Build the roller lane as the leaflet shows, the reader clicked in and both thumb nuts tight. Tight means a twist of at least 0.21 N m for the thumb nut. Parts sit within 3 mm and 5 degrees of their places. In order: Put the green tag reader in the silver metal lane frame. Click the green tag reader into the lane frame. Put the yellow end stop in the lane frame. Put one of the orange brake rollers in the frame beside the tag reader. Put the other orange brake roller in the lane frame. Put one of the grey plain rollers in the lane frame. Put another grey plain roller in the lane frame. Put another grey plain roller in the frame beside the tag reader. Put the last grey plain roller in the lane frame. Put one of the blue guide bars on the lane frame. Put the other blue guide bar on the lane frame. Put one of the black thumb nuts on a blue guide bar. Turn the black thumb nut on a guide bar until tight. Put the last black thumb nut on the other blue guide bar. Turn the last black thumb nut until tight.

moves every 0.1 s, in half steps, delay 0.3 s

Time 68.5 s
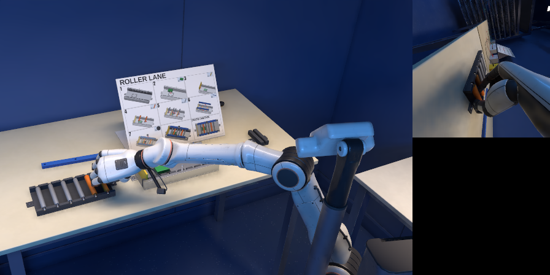C533 R428756561456573553414482453010t521544676i527588678m505562605r486557594l470555584e575689505

Rt500504500i500499500
hold
Rt500504500m499500500
Rt500504500i500498500
Rt500499500m499500500
Ri501498500m499500500
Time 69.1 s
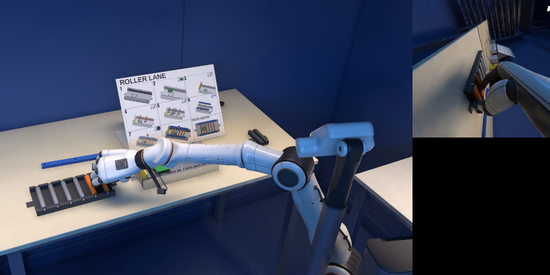C533 R428756561456573553414482453007t521547676i527587678m504562605r486557594l470555584e575689505

Ri501498500m499500500
Ri501498500m499500500
Ri501498500m499500500
Ri501498500m498500500
Ri499498500m500500501
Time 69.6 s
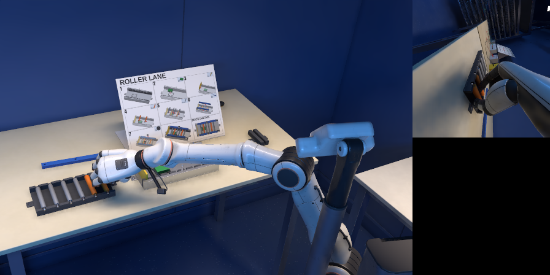C533 R428756561456573553414482453006t521546676i529585678m503562605r486557594l470555584e575688505

Ri497497500m502500500
Rt500503499i496499499m503500500r500500499
Rt501507498i498496498m503500497r500500496l500501497
Rt501512497i499492497m502499495l501500496
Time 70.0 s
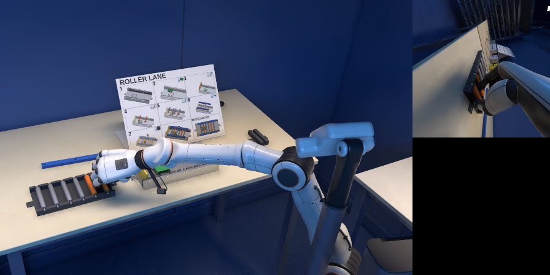C533 R428756561456573553414482453005t521546676i530584678m502562605r486557594l470555584e575689505

Rm502500495r500500496l501501496
Rt501509498i499492497m501500495r500500496l501501496
Ri499491497m501500496r500500496
Rm501500496r500501496l500501497
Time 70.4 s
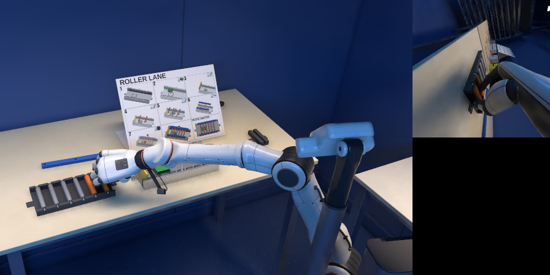C533 R428756561456573553414482453003t521548676i526582678m506561603r486557591l470556582e575689505

Rt501510497m501500496r500501496l500501497
Rm501500496r500501496l500501497
R502494499i500492497m501500496r500501496l500501497
R502488499i500491497m501501496r499501497l500501497
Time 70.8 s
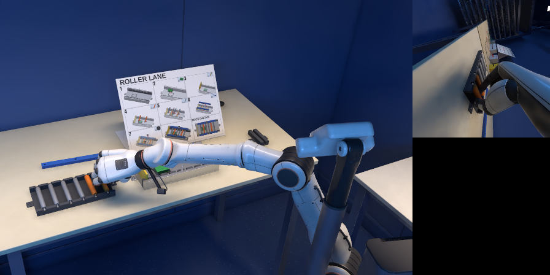C533 R428756561456573553414482453002t520548676i525582677m507561597r486557587l470557578e575689505

R502472499
R502448499m500502498r499502498l500501499
R508428503
R519422509
